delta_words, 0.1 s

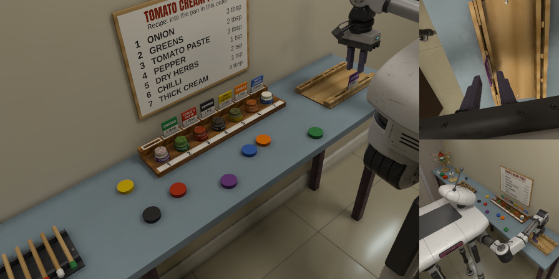R 415 568 1009, 4 100 -5, -61 7 79, 27. Base. Camera 1379, -5 63 77, 100 8 0

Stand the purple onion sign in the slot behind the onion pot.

R down 19 near 1 tipaway 0 close 27 B500500500
